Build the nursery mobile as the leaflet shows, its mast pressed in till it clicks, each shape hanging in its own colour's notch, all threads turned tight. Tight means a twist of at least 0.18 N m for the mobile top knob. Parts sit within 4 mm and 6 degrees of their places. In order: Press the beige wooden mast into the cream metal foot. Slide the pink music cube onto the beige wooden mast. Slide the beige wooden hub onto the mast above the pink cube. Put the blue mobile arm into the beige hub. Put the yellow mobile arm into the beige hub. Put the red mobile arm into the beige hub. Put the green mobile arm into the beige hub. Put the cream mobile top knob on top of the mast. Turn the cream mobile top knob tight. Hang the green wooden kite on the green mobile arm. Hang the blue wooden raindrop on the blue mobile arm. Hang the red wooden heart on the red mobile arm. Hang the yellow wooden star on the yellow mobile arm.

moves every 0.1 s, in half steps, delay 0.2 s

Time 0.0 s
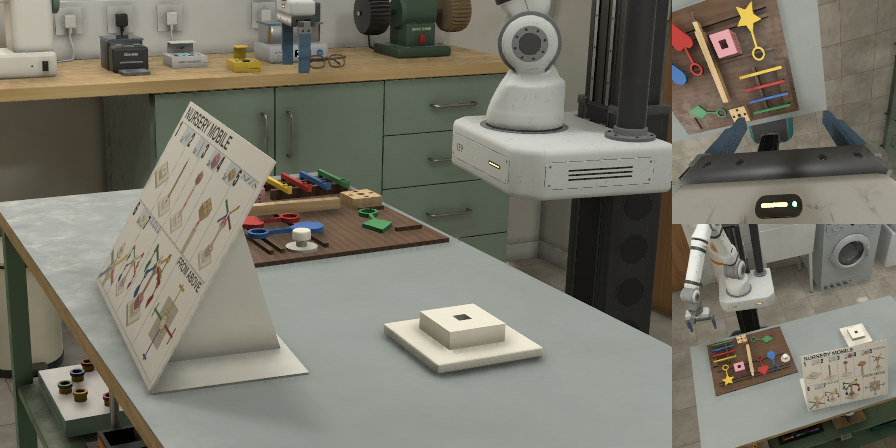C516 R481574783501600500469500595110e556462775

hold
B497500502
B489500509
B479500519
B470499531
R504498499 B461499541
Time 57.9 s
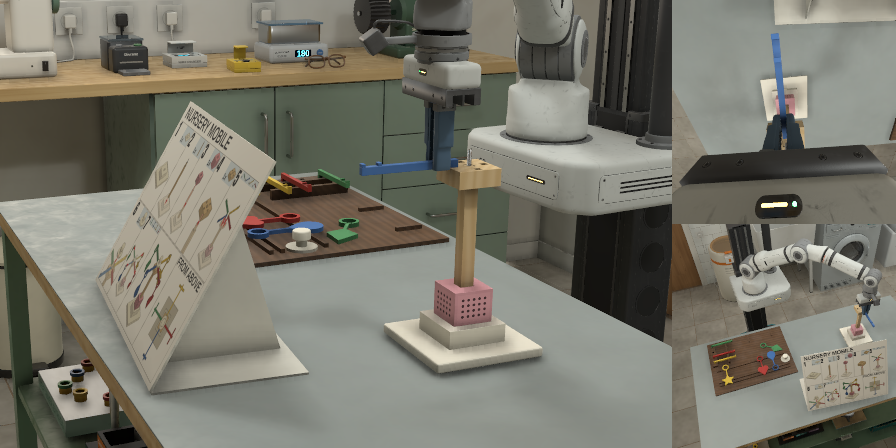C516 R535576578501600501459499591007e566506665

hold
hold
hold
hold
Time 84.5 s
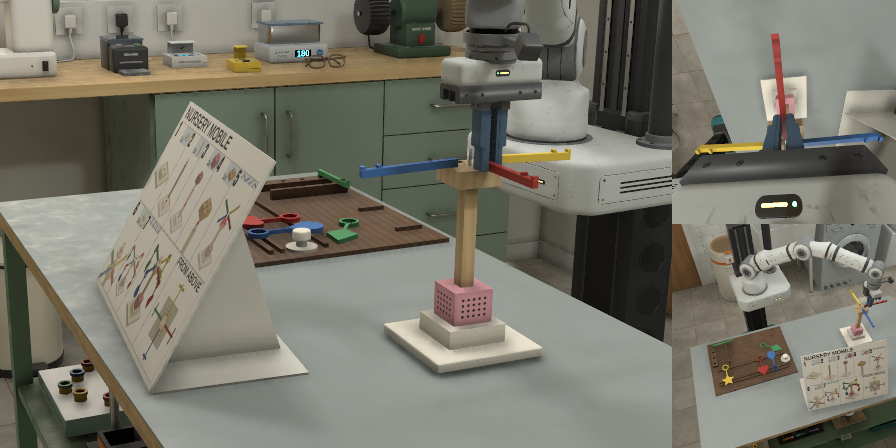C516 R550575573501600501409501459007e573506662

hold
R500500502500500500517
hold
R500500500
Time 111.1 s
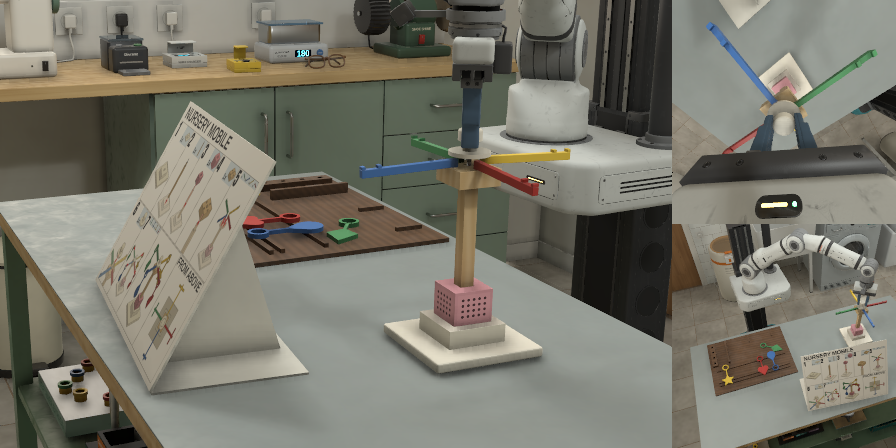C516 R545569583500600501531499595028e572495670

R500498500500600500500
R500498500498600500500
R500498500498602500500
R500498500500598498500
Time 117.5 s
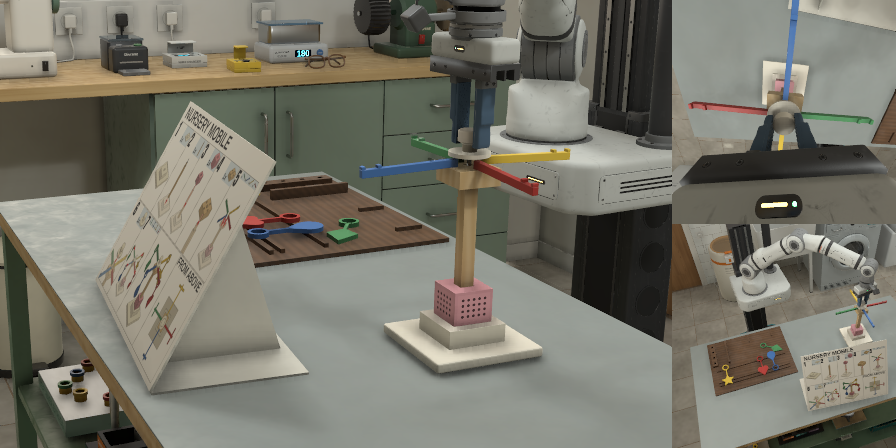C516 R545569583500600501460499592028e572495671

R500498500500610500500
R500498500500610500500
R500498500500610500500
R500498500500610500500
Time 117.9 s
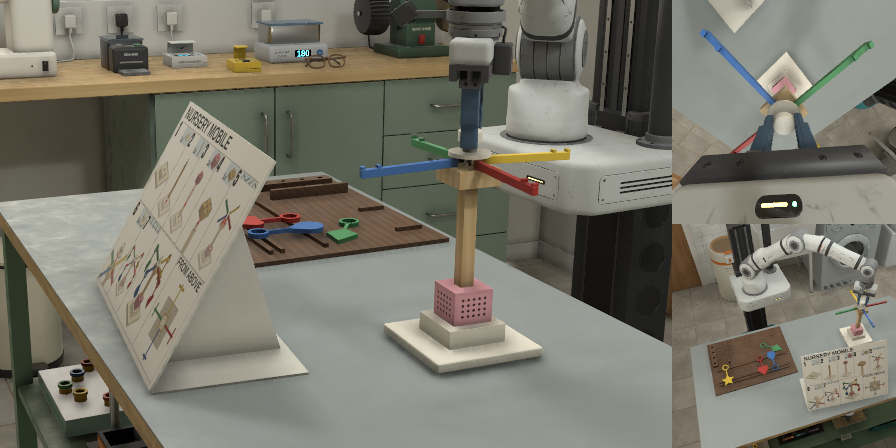C516 R545569583500600501530499595028e572495671

R500498500500610500500
R500498500500610500500
R500498502498606500500
R500498502500582500500
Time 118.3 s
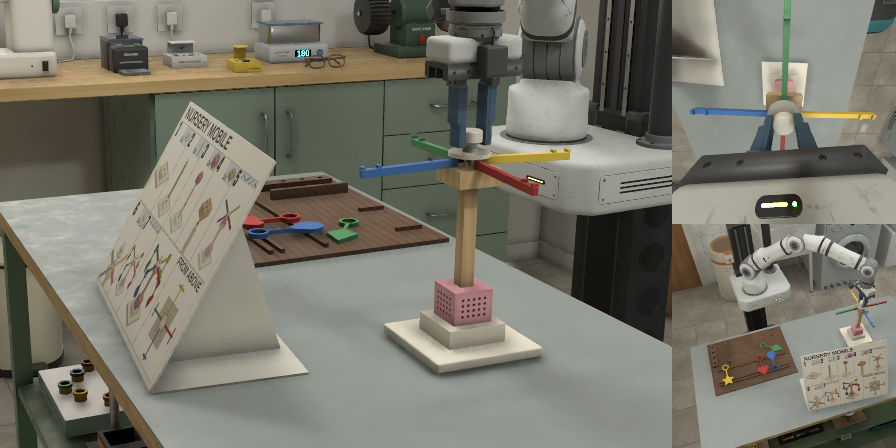C516 R545569583500600501590499543028e572495670

R500500500500552500500
R500500500500524500500
hold
hold
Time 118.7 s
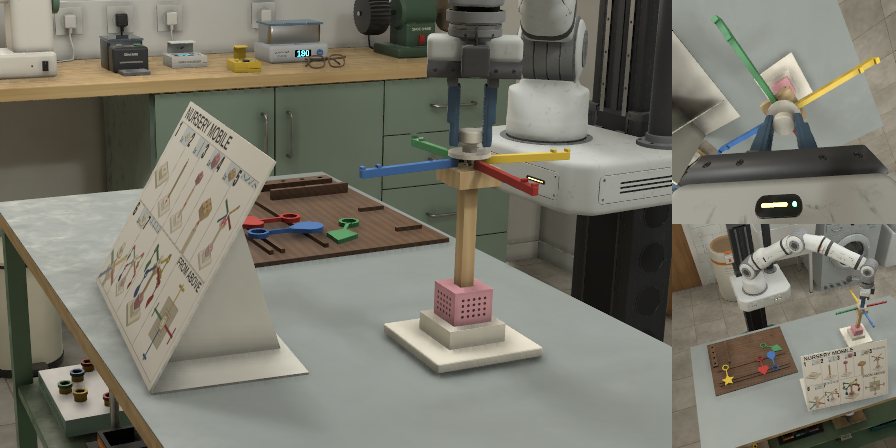C516 R545569583500600500600500493028e572495671

R502500500500498500510
R502500500500490500508
R500500500500452500500
R500500500500410500500
R500500502500392500500
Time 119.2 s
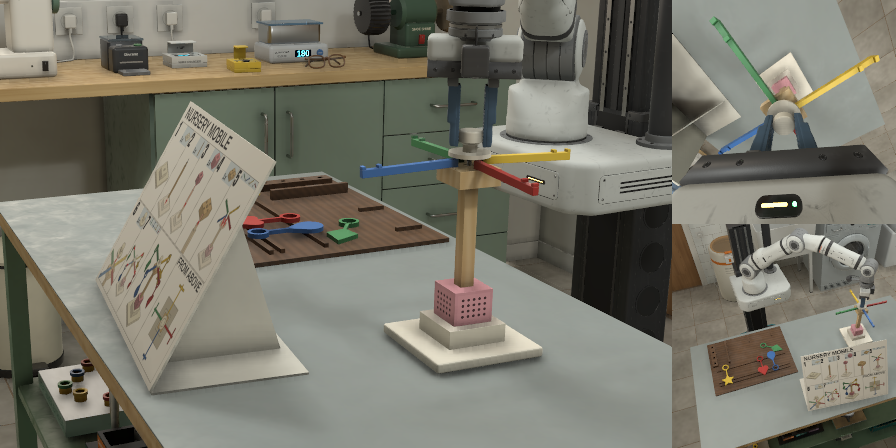C516 R545569583500600500600500499036e572495671

R500498502500388500500
R500498500500388500500
R500500500500388500500
R500500500500388500500
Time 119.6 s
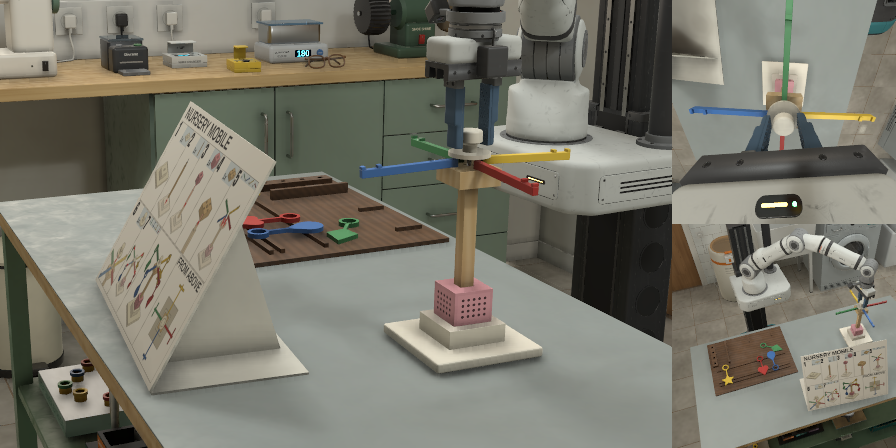C516 R545569583500600500571499570036e572495671

R500500500500390502500
R500500500500390502500
R502500500500388500500
R500498500500388500500
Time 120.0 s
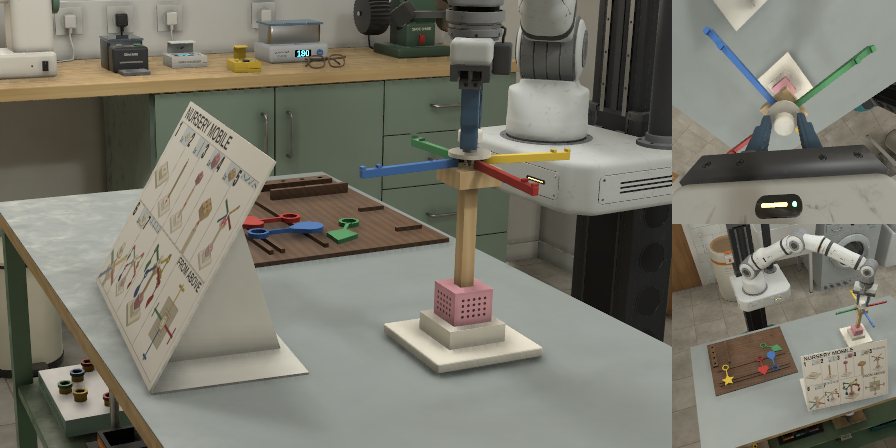C516 R545569583500600500507500600036e572495671

R500498500500388500500
R500500500500388500500
R500500500500388502500
R500500502500388502500
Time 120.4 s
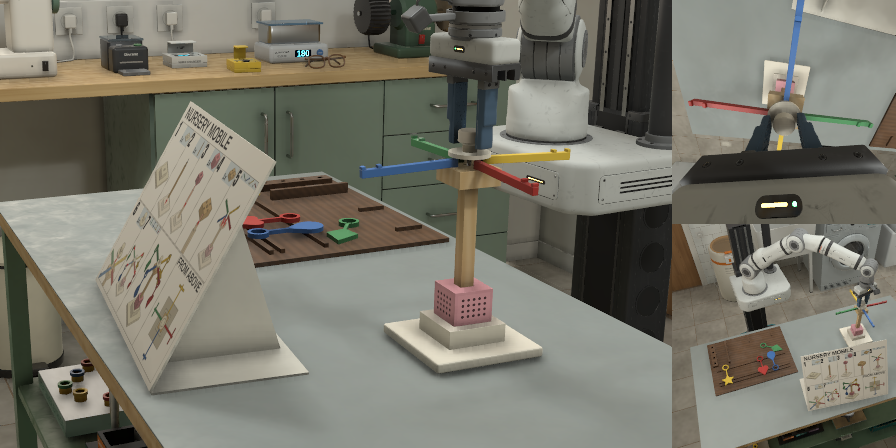C516 R545569583501600500424500565036e572495671

R502498502500388500500
R500500500500390500500
R500500500500390502500
R500500500500388502500
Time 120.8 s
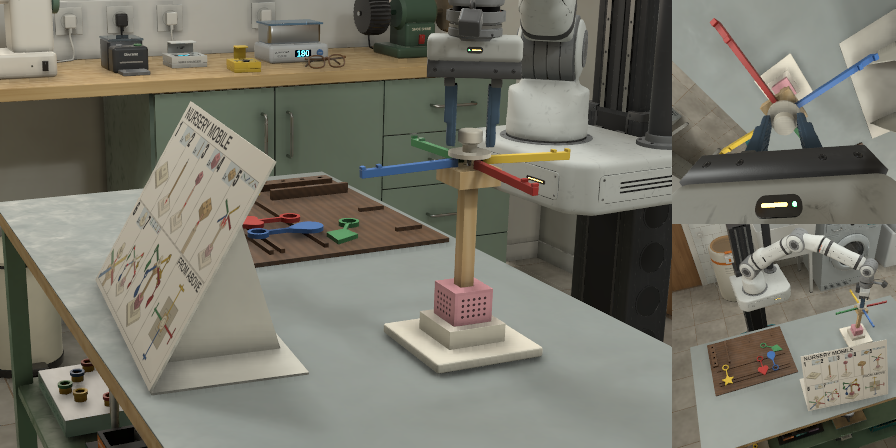C516 R545569583500600500400500498036e572495671

R500498500500388500500
R500500500500388500500
R500500500500388502500
R502498500500388502500
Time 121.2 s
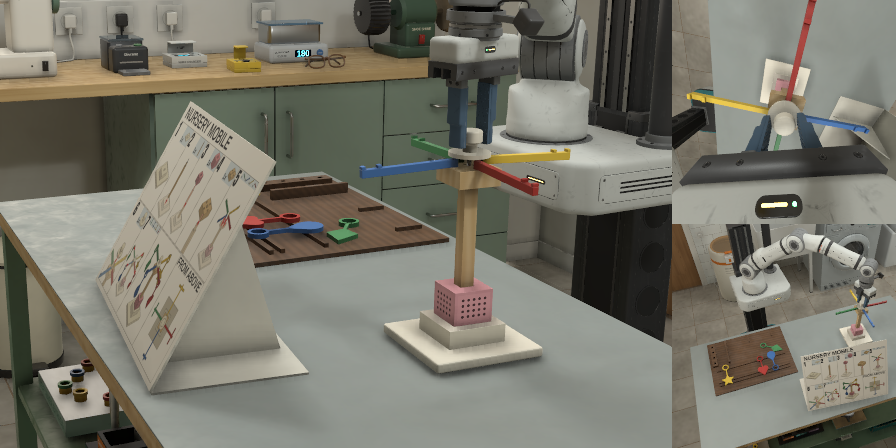C516 R545569583501600500433501426036e572495671

R500498500500388500500
R500500500500388500500
R500500500500390502500
R502500500500390502500
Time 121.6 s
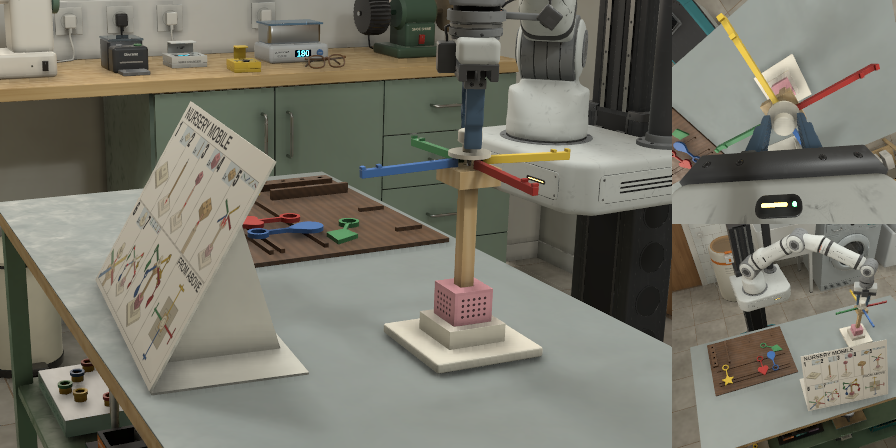C516 R545569583500600500510500400036e572495671

R500500500500394500500
R498500500500426500500
R500498500500464500489
hold
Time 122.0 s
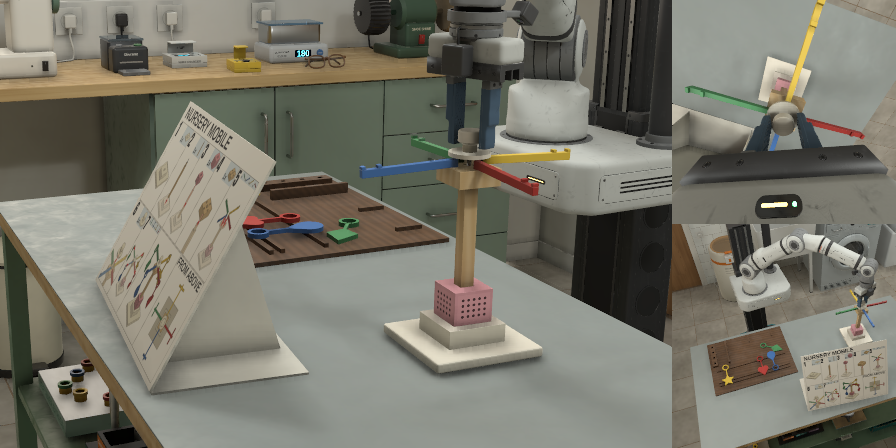C516 R545569583500600501579500438036e572495671

R500500500500508500500
R500500500500548500500
R500500500500588500500
R500500500500606500496
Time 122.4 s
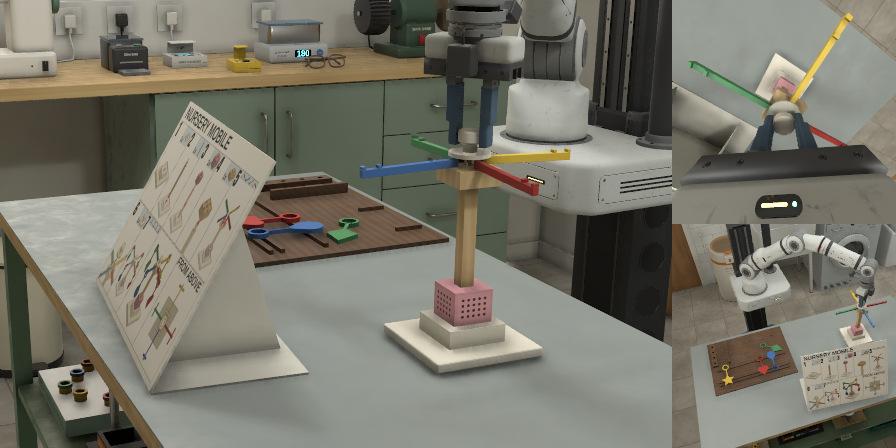C516 R545569583500600501586500450028e572495671

R500500500500610500500
R502500500500610500500
R502500500498610498500
R500500500498610498500
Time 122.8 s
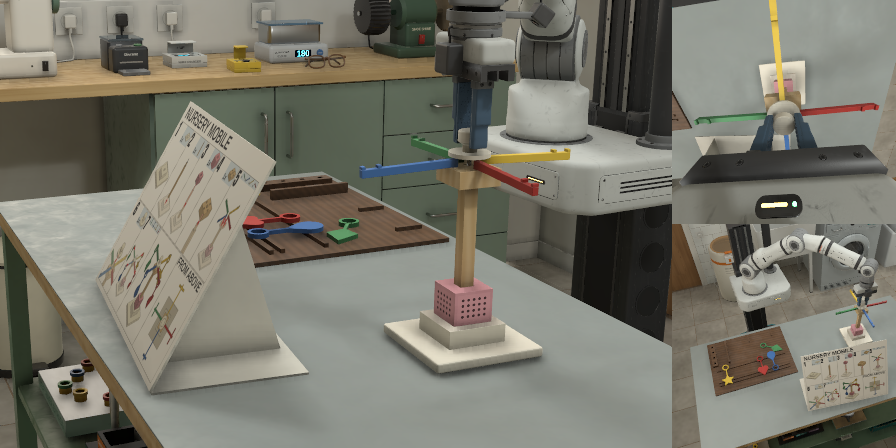C516 R545569583500600501532501405028e572495670

R500500500500610498500
R500500500500610500500
R500500500500610500500
R500500500500610500500
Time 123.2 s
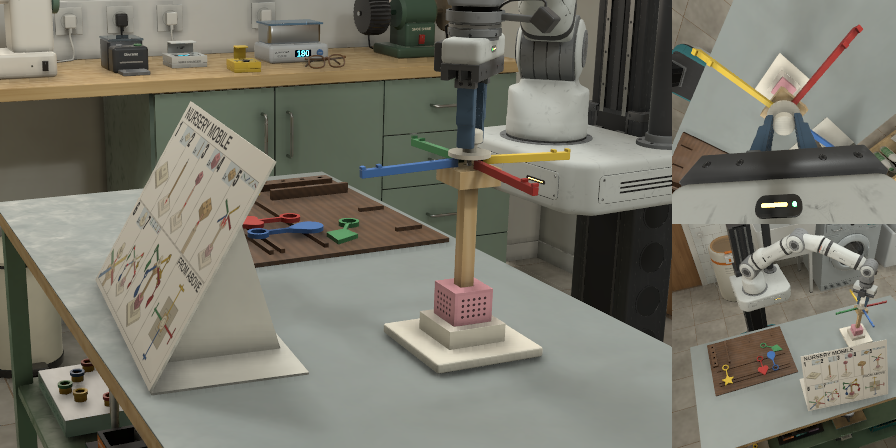C516 R545569583500600500444500417028e572495671

R500500500500610498500
R500500500500612498500
R502500500500612498500
R502500500500610498500
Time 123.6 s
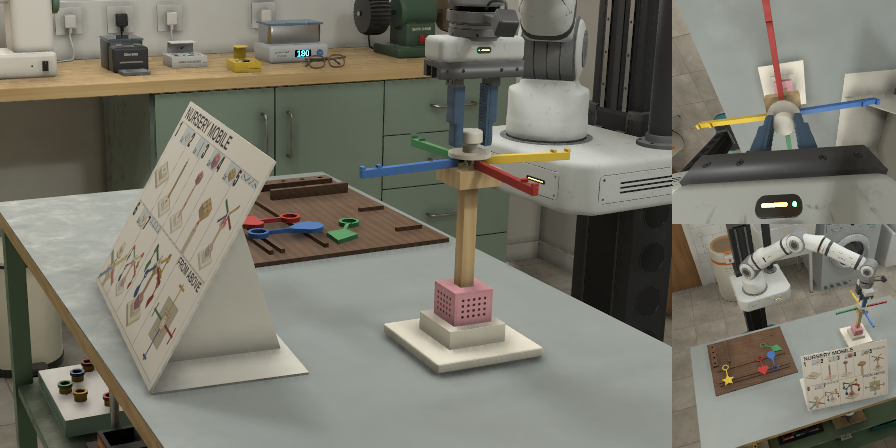C516 R545569583500600500404500473028e572495671

R500500500500610498500
R500500500498610498500
R500500500498610498500
R500500500498610498500
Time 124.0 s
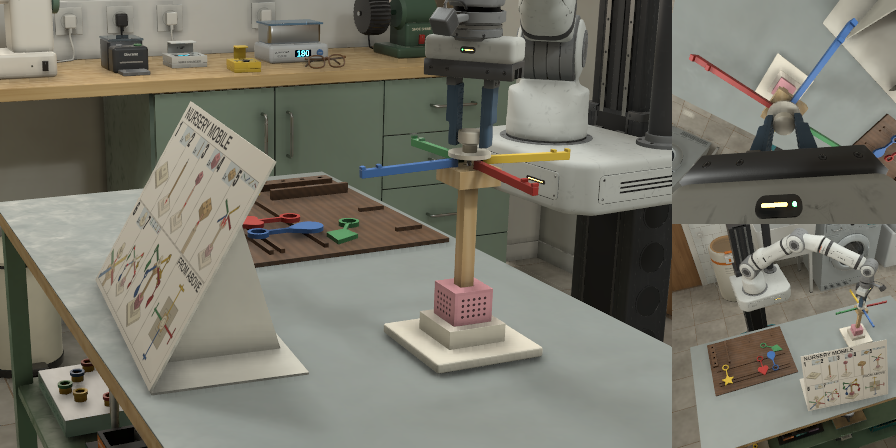C516 R545569583500600501415499553028e572495670

R500500500500610498500
R500500500500612500500
R500500500500612500500
R500500500498610500500
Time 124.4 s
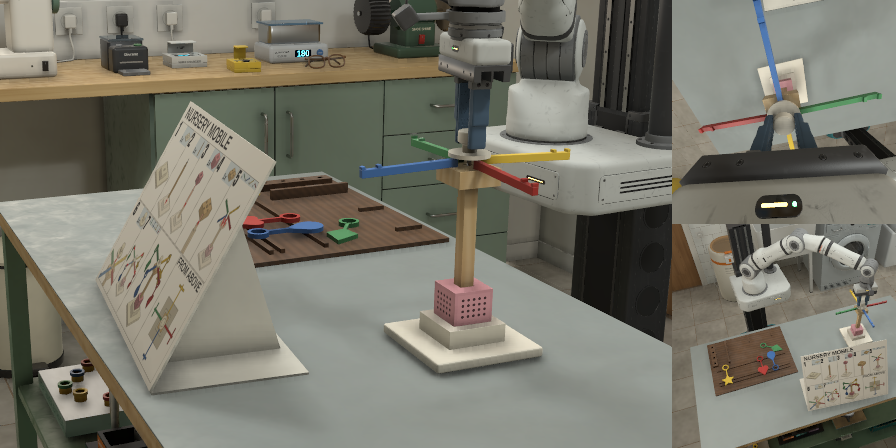C516 R545569583500600501480499598028e572495670

R500498500498610500500
R500498500500610500500
R500498500500610500500
R500498500500610500500
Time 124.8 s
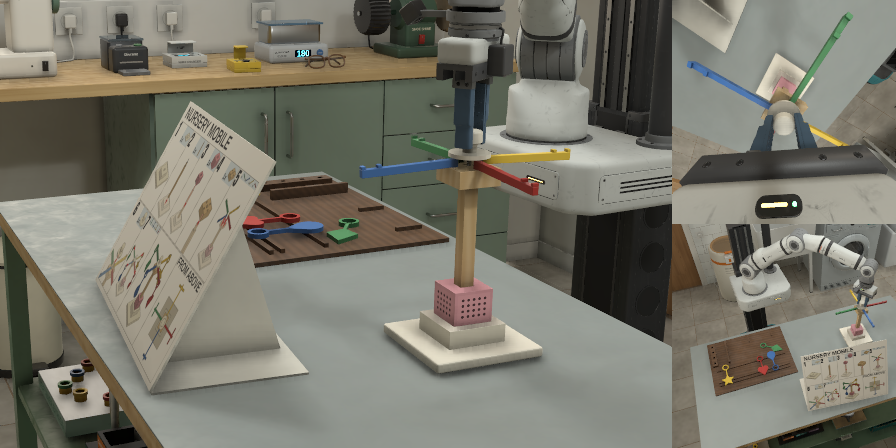C516 R545569583500600500558499582028e572495671

R500498500500606500500
R500500500500580500500
R502500500498552500500
R502500500498526500500
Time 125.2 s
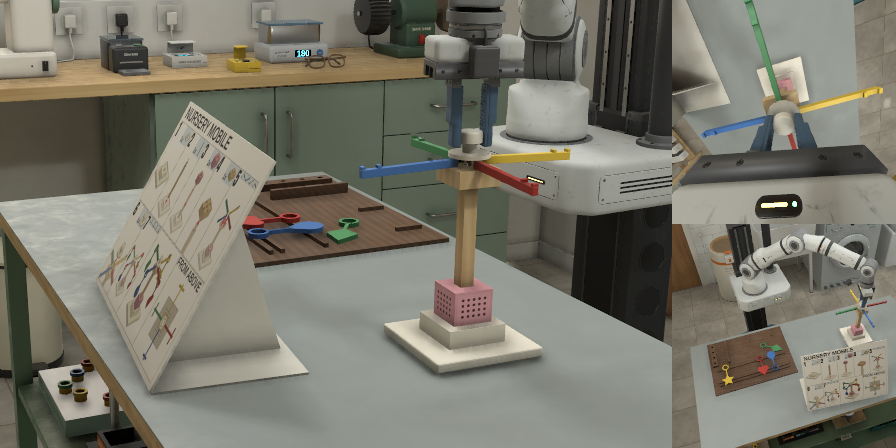C516 R545570583500600501600500507028e572495670

hold
R500500500
hold
R500500500500498498510
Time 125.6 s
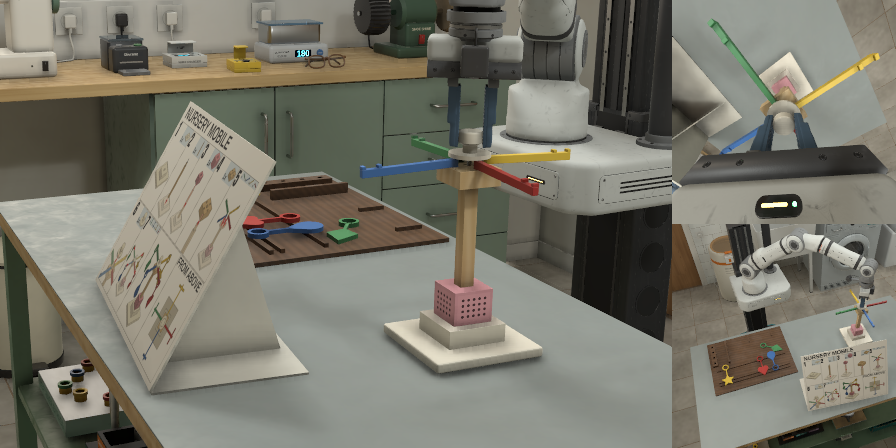C516 R545570583500600500600500491028e572495671

R500500500500496498508
R500500500500488500500
R502500500500452500500
R500500500500412500500
R500500500500392500500
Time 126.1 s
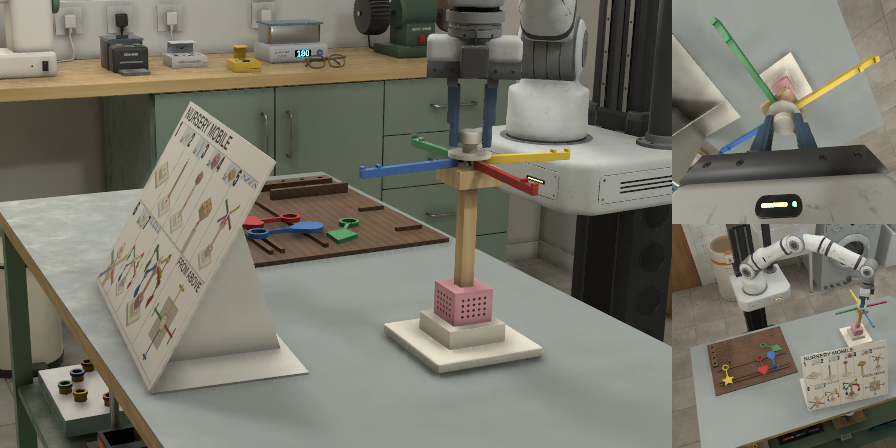C516 R545570583500600500600500499028e572495671

R500500500500388500500
R500500500500388502500
R500500500500388502500
R502498500500388500500
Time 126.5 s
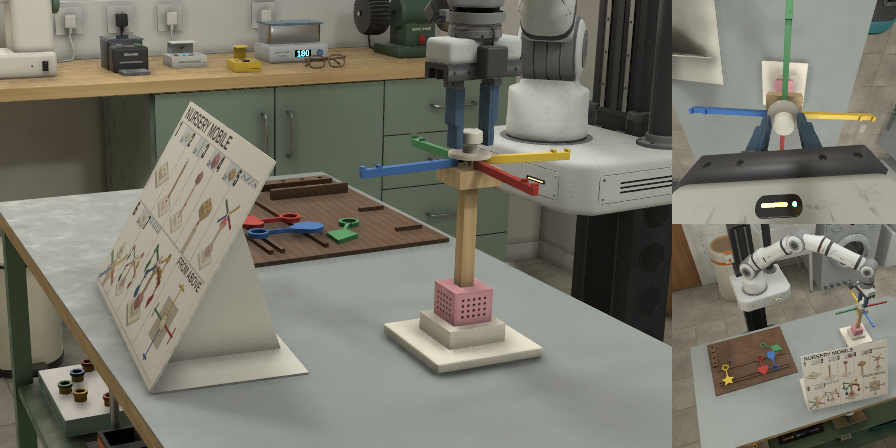C516 R545570583500600500571499570036e572495671

R500498500500388500500
R500500500500388500500
R500500502500388500500
R500500502500388502500
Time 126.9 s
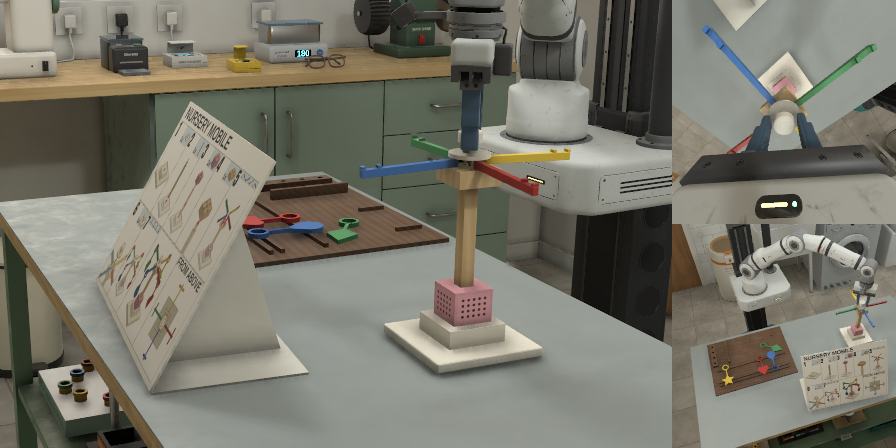C516 R545570583500600500497500600036e572495671

R500498500500390502500
R502498500500388500500
R500500500500388500500
R498500500500388502500
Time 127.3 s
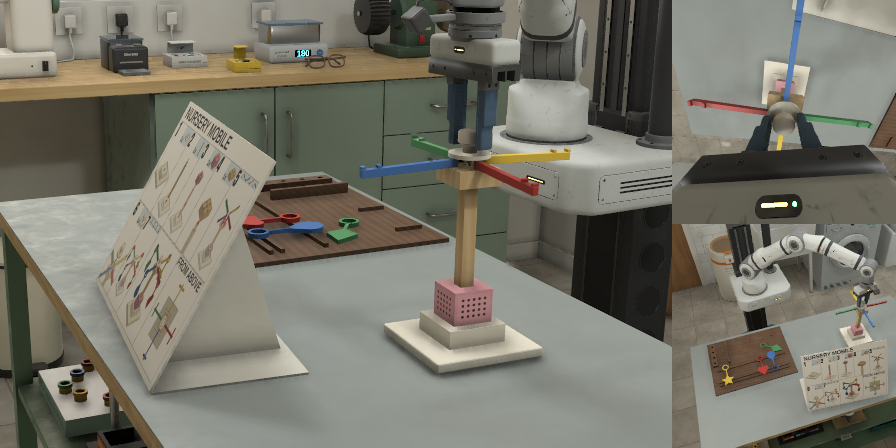C516 R545570583500600500431500573036e572495671

R500500500500388502500
R502500500500388500500
R500500500500388500500
R500500500500388502500
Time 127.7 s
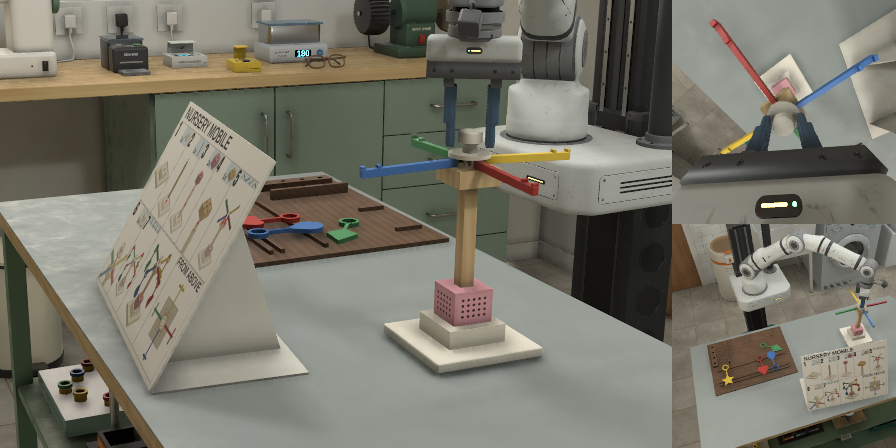C516 R545570583500600500400500498036e572495671

R500500500500390502500
R500498500500390502500
R500498502500388500500
R500498502500388500500
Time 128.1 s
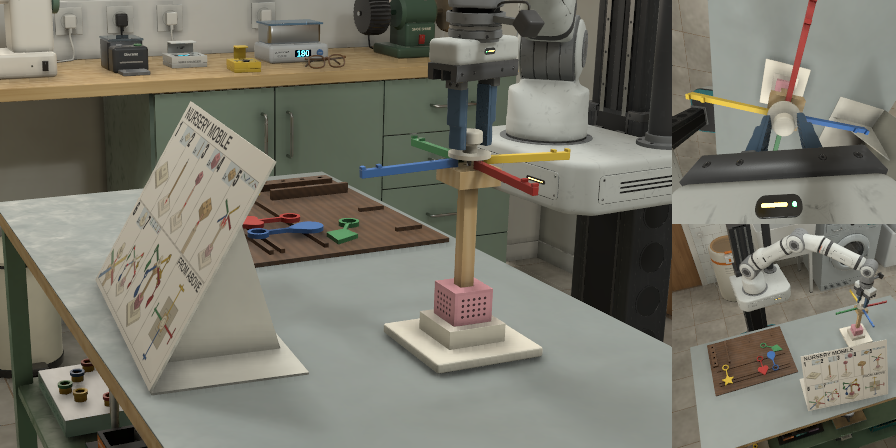C516 R545570583500600500441500419036e572495671

R500500500500388502500
R500500500500388502500
R502500500500388500500
R500500500500388500500
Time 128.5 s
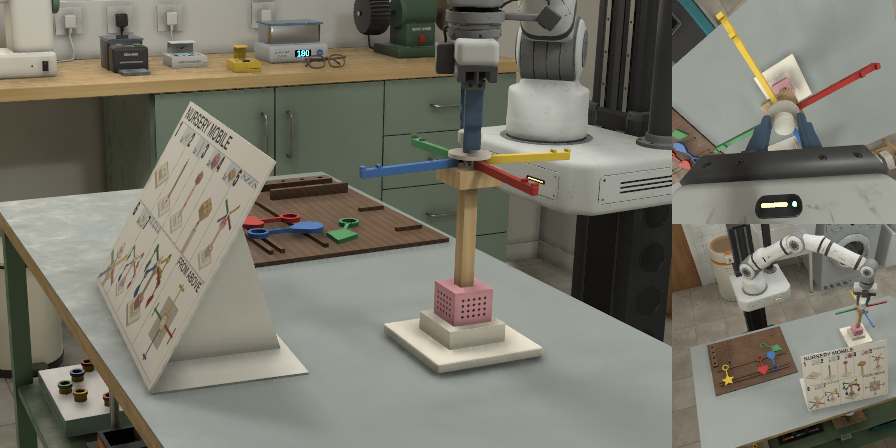C516 R545570583500600500520500402036e572495671

R500500500500394500500
R500498500500428500500
R500498500500464500489
hold
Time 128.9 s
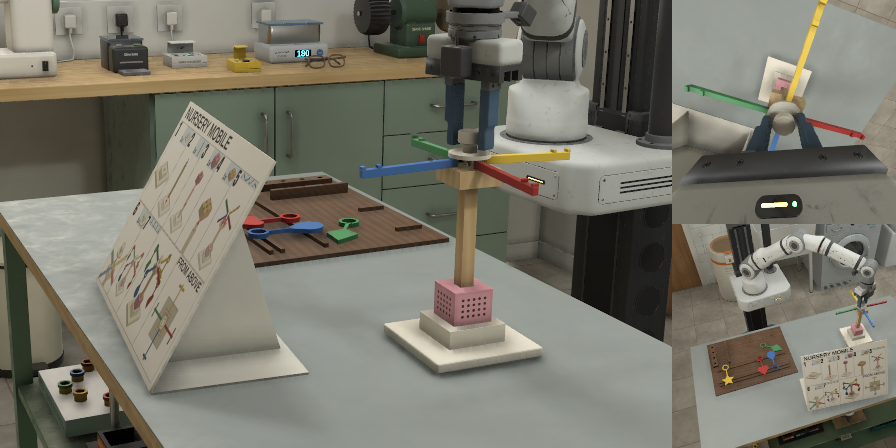C516 R545570583500600501579500439036e572495670

R500500500500506500500
R500500500500548500500
R502500500500588500500
R502500500500606500500
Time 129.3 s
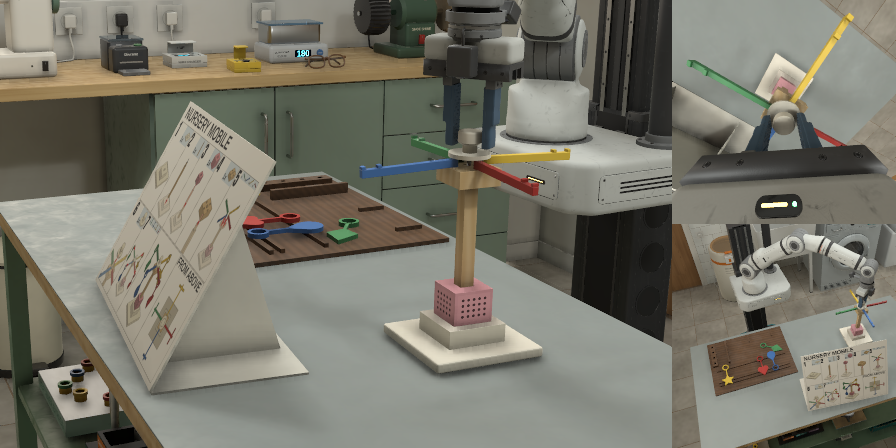C516 R545570583501600501587500450036e572495670

R500500500500610500500
R500498500500610500500
R500498500500610500500
R500498500500610500496
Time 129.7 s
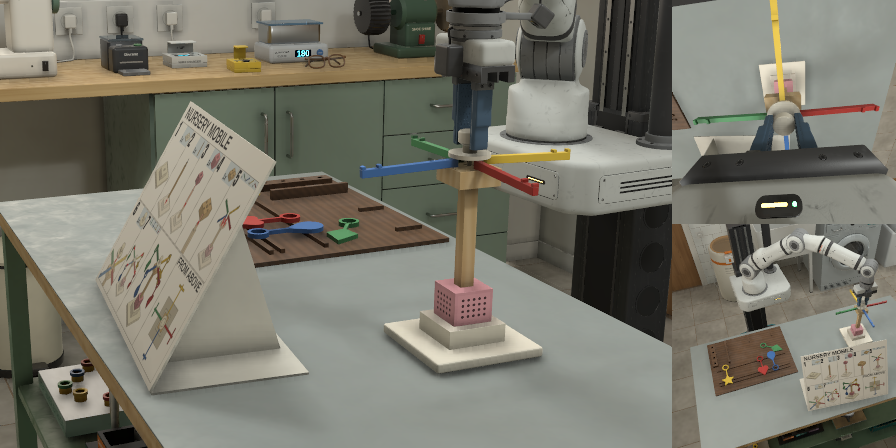C516 R545570583500600501523501403028e572495670

R500498500500610500500
R502498500500610500500
R502498500498606500500
R500498500498580498500
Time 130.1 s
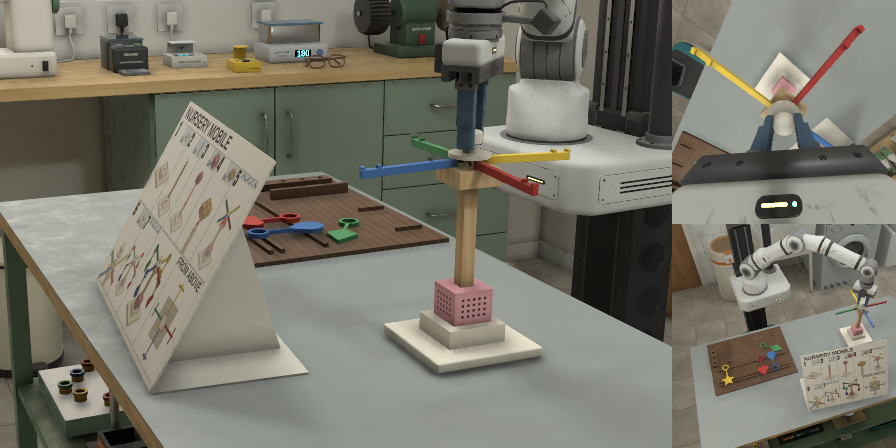C516 R545570583500600501445501416028e572495670

R500498500500554498500
R500498500500540500500
R502498500500536500500
R500498500500536500500
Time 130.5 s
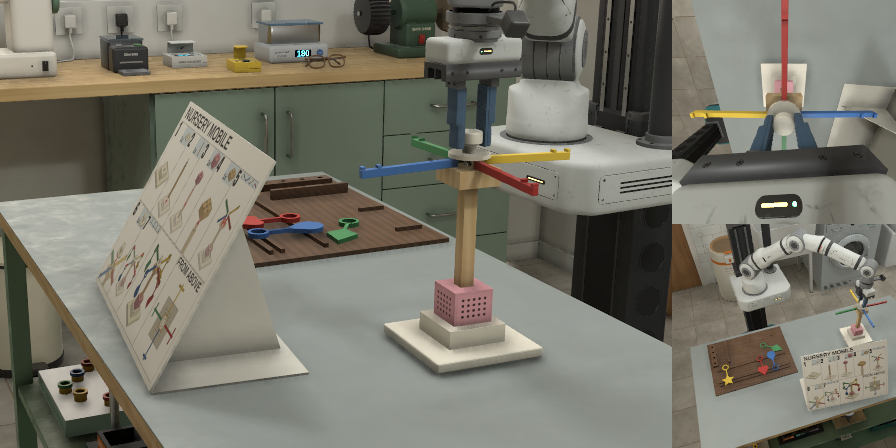C516 R545570583500600500410500457028e572495671

R500498500500542500500
R500498500500566498500
R500498500500592498500
R502498500500606498500
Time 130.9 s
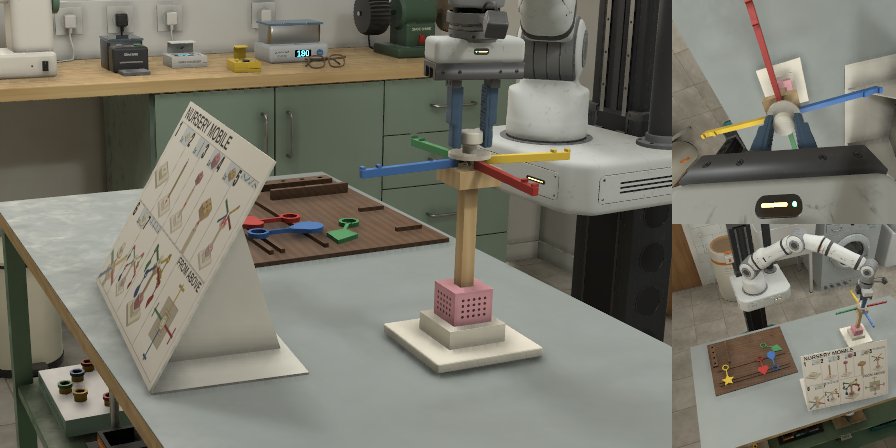C516 R545570583500600501401500487028e572495671

R502498500498610500500
R500498500498612500500
R500498500500612498500
R500498500500610498500
